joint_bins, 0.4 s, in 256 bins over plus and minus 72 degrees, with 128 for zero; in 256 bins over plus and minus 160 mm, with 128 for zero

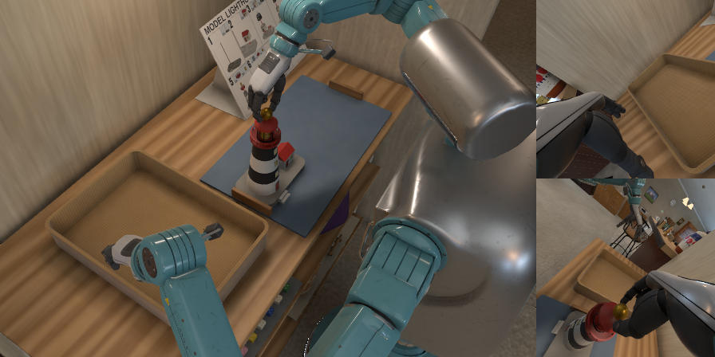R joints 121 31 -94 98 115 -58 -10, 480 -24 277, -2 -1 -100, 26 97 -1, 17, tips 11 25 125, 18 70 126, 6 44 70. L joints 11 82 24 121 78 -83 28, 443 422 247, 0 0 -100, -100 0 0, 96, tips 15 12 123, 21 -106 124, 4 -106 125. Torso joints 252. Base. Camera 85 647 975, 32 -56 -77, -84 -53 4

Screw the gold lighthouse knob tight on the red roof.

128 128 128 128 128 128 128 0 125 137 127 132 119 127 128 128 128 128 128 128 128 128 128 128 255 128 128 128 128 128 128 128 128 128 128 128 128 128
